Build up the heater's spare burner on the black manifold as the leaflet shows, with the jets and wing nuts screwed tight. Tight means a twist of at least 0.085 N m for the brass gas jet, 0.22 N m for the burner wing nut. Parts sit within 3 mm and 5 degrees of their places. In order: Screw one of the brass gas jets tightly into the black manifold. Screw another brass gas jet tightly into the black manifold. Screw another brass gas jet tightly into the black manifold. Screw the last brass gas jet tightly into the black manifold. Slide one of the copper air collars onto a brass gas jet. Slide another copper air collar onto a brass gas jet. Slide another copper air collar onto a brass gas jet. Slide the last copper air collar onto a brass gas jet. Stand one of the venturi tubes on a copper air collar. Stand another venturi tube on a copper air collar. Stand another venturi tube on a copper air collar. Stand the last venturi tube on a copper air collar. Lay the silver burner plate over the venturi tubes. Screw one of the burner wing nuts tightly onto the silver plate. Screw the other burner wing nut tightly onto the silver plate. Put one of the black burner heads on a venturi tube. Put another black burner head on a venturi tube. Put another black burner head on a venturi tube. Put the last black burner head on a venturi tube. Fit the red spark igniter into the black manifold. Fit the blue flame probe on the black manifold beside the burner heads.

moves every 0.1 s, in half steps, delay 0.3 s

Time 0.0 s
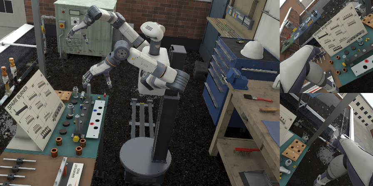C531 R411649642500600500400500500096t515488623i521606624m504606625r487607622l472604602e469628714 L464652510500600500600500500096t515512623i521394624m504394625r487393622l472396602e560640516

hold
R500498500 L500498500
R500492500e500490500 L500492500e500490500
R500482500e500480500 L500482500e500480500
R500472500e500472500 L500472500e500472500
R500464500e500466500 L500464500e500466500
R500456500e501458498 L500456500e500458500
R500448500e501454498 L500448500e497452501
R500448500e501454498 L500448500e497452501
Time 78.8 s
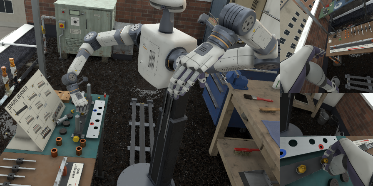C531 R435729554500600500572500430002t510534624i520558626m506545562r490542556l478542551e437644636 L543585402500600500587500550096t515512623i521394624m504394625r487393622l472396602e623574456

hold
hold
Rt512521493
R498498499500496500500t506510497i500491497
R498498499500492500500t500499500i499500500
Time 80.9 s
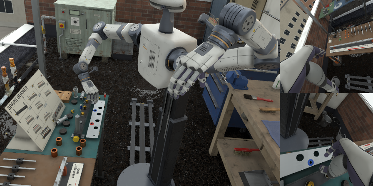C531 R447722578500600500573500432014t515526624i515567625m506544572r490541566l478539559e448632658 L543585402500600500587500550096t515512623i521394624m504394625r487393622l472396602e623574456

R503502523t500499500i500501500
R511504550500502500500
R517504579500504500500
R519506596500504500500
R516506604500504500500
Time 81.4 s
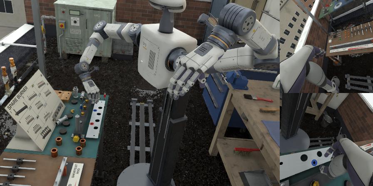C531 R448722581500600500573500432015t515526624i516568625m507544574r490540566l478539559e449631659 L543585401500600500587500550096t515512623i521394624m504394625r487393622l472396602e623574456

R513508606500504500500
R503508603500504500500
R493510597500506500500
R486508580
R487506559500504500500
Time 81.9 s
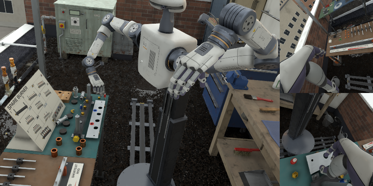C531 R452724607500600500570500429016t515525624i516568625m506544574r490540566l478539559e461621671 L543585402500600500587500550096t515512623i521394624m504394625r487393622l472396602e623574456

R491502532
hold
hold
hold
R501520498t500503500i500498500
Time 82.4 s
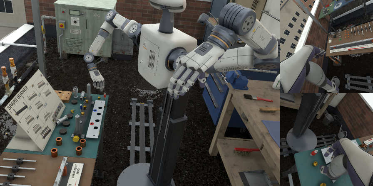C531 R450725623500600499568500427016t515525624i516568625m507544574r490540566l478539559e466615675 L543585402500600500587500550096t515512623i521394624m504394625r487393622l472396602e623574456

R500542500t501509498i501491498m500500498r500501498l501500499
R502558501t500504499i500496499m500500499r500501500l501500500
R500560500t501509498i501491498m500500498r500500498l500500498
R501550498t500496501i499504501m500500501r500500501l500500501
R501538498
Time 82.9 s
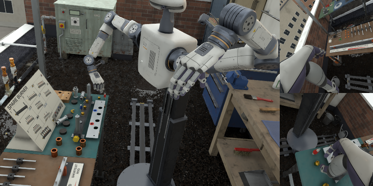C531 R450731623500600500568500427008t516530623i516563624m507544573r490540565l479539559e464617673 L543585402500600500587500550096t515512623i521394624m504394625r487393622l472396602e623574456

R501526498
R502520501t499497501
hold
R500504500
hold
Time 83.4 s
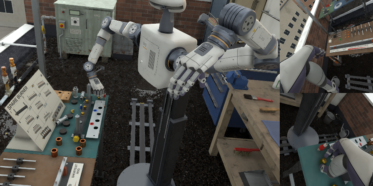C531 R450742622500600500568500427012t515528624i515566625m507544574r490541566l479539560e460625670 L543585402500600500587500550096t515512623i521394624m504394625r487393622l472396602e623574456

hold
Rt500506500i500497500
hold
Rt500506500i500496501
Rt500506499i500496500
Rt500506500i500495500
Rt500501499i500497499
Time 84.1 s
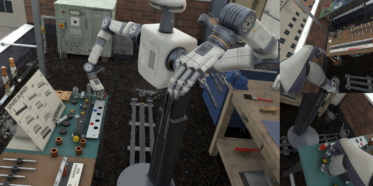C531 R450743622500600500568500427008t515531625i515564625m507544574r490541566l479539560e460626669 L543585402500600500587500550096t515512623i521394624m504394625r487393622l472396602e623574456

Rt500505498i501492498m500500499r500500499l500500499
Rt501511496i502488496m500500497r500500497l500500497
Rt501515495i502485495l501500497
Rm500500497r500500497
R500486500m500500497r500500497l501501498
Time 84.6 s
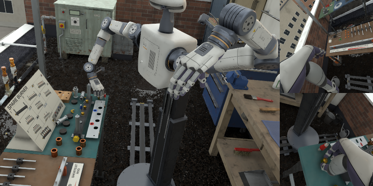C531 R450743622500600500568500427004t515533624i515561626m507544573r490541565l479539559e460626669 L543585402500600500587500550096t515512623i521394624m504394625r487393622l472396602e623574456

R500462500m500500497l500500498
R505440480t502514496m500500497r500500497l500500498
R515432449m500500497r500500497l500500498
R516438419
R509454399500502500500m500500497r500501497l500501498
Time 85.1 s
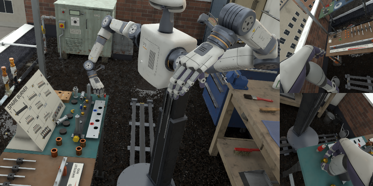C531 R450738622500600500568500427003t515534624i516560625m507544569r490540561l479540555e461624671 L543585402500600500587500550096t515512623i521394624m504394625r487393622l472396602e623574456

R499470389
R494482386m500500497l500501498e456538463
R491488387m500501498r499501499
R488490389
R491492403
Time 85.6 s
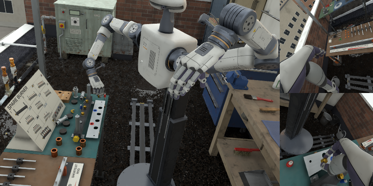C531 R453725598499600500567500426003t515534624i516560625m507544564r490541557l479541552e460622670 L543585402500600500587500550096t515512623i521394624m504394625r487393622l472396602e623574456

R493494424500498500500r500502499l500501500
R496494451
R499498478
hold
hold
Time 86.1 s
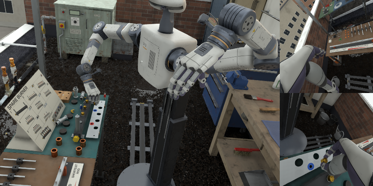C531 R450723574500600500568500427004t515534624i515560625m507545563r490543556l478542551e448632658 L543585401500600500587500550096t515512623i521394624m504394625r487393622l472396602e623574456

hold
hold
R499486506500494500500
R496472514500486500500
R493468521501474503500
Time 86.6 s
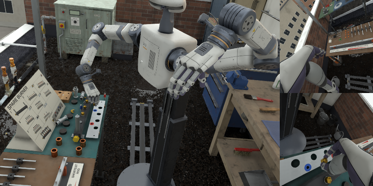C531 R450723572500600500568500427004t515534624i515560625m507545563r490543556l478542551e447633656 L543585402500600500587500550096t515512623i521394624m504394625r487393622l472396602e623574456

R491472527502464504500
R492474530502460504500
R489476531502460501500
R489478531502460501500
R489480531501462503500
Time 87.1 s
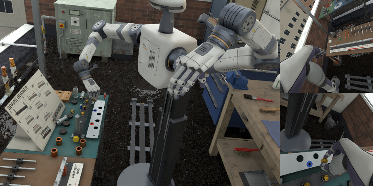C531 R449716577498600500582502443004t515534624i515560625m507545563r490543556l478542551e447631657 L543585402500600500587500550096t515512623i521394624m504394625r487393622l472396602e623574456

R490480529502462504500
R490480529502460504500
R490482526501460503500
R491482527501460503500
R491482527501460503500
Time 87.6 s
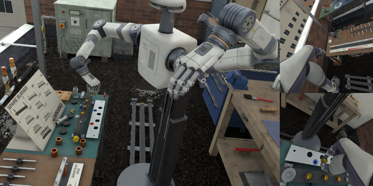C531 R446711585495600500597505475004t515534624i516560625m507545563r490543556l478542551e447629657 L543585402500600500587500550096t515512623i521394624m504394625r487393622l472396602e623574456

R491482525501462503500
R491484525501462503500
R491484525500460504500
R489484524498460503500
R490484522499460502500
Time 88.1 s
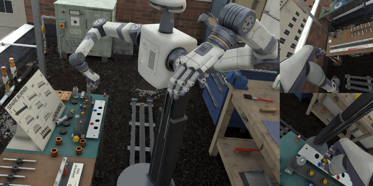C531 R443706592493600498599507511004t515534624i515560625m507545563r490543556l478542551e447627657 L543585402500600500587500550096t515512623i521394624m504394625r487393622l472396602e623574456

R488486521499462502500e498490499
R489486519499462502500e499486502
R489486519498460503500
R489488519498460503500
R490488517499460502500
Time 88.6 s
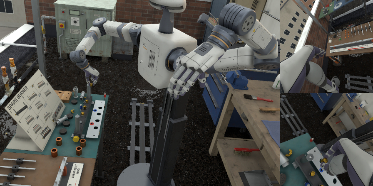C531 R440702598492599493589510545004t515534624i515560625m507545563r490543556l478542551e447625658 L543585402500600500587500550096t515512623i521394624m504394625r487393622l472396602e623574456

R489488515499462502500
R489488512499462502500
R487488511499462502500
R488490509499460502500
R489490507499460502500
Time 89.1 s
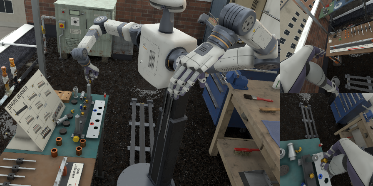C531 R437698602493599488567513573004t515534624i515560625m507545563r490543556l478542551e448623660 L543585402500600500587500550096t515512623i521394624m504394625r487393622l472396602e623574456

R488492505499460502500
R487492502497462501500
R487494499497462501500
R488494497497460501500
R487494495499460502500
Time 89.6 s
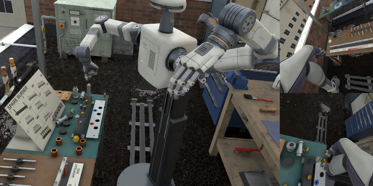C531 R434696604497599485536515592004t515534624i515560625m507545563r490543556l478542551e449622661 L543585402500600500587500550096t515512623i521394624m504394625r487393622l472396602e623574456

R487494495499460502500
R487496490499462502500
R488498489498462499500
R487498486498460499500
R486498485497460501500
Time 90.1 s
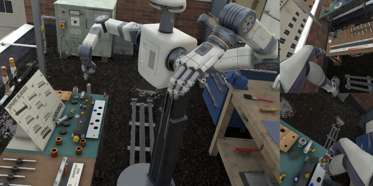C531 R431694603502599483501517599004t515534624i515560625m507545563r490543556l478542551e449621661 L543585402500600500587500550096t515512623i521394624m504394625r487393622l472396602e623574456

R487500483499460502500
R489500482499462502500
R490500481498462499500
R489500480498460499500
R489500480499460502500
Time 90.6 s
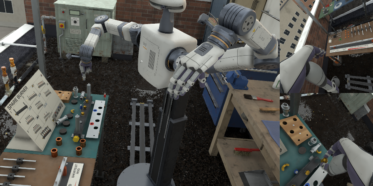C531 R428694599508598484466518592004t515534624i515560625m507545563r490543556l478542551e449622661 L543585402500600500587500550096t515512623i521394624m504394625r487393622l472396602e623574456

R490500478499462502500e497496498
R491502479500462500500e495492497
R491500479498460499500
R493500480497460501500
R494500483499460502500
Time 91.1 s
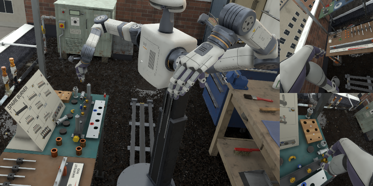C531 R425694594514598487436519575004t515534624i515560625m507545563r490543556l478542551e448622660 L543585402500600500587500550096t515512623i521394624m504394625r487393622l472396602e623574456

R494500483499460502500
R496500484500462500500
R496500486500462500500
R496500486499460502500
R496500486497460501500
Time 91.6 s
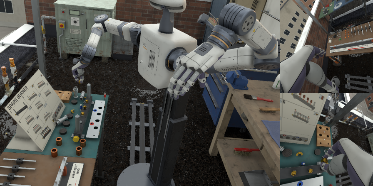C531 R424694589517598492414519547004t515534624i515560625m507545563r490543556l478542551e449621661 L543585402500600500587500550096t515512623i521394624m504394625r487393622l472396602e623574456

R499500486497462501500
R499502486499462502500
R502504485499460502500
R503506483499460502500
R505508480499460502500
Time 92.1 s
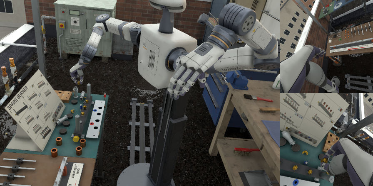C531 R423694585519598498403519513004t515534624i515560625m507545563r490543556l478542551e451620663 L543585402500600500587500550096t515512623i521394624m504394625r487393622l472396602e623574456

R505510475499460502500
R507514472498462503500
R508516470498462503500
R508518466498460503500
R510522462498460503500
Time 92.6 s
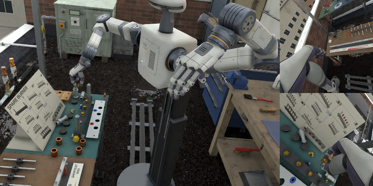C531 R424696580517598504404517477004t515534624i515560625m507545563r490543556l478542551e452620664 L543585402500600500587500550096t515512623i521394624m504394625r487393622l472396602e623574456

R513526457497462505500
R513528452497462505500e475510474
R515532446495460504500
R515536442495462504500
R518542437494462506500
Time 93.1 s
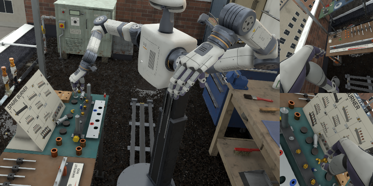C531 R427702570511599507418513445004t515534624i515560625m507545563r490543556l478542551e448623660 L543585402500600500587500550096t515512623i521394624m504394625r487393622l472396602e623574456

R519546430493462505500
R519548426493462505500
R521552422493462505500
R521552422492464507500e471536430
R520546433493472505500
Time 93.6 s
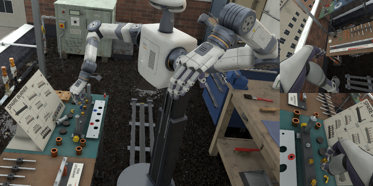C531 R431713554504600505442507419004t515534624i515560625m507545563r490543556l478542551e440629649 L543585402500600500587500550096t515512623i521394624m504394625r487393622l472396602e623574456

R513532450494480503500
R507518472
hold
R500500500
R501500503500500500500
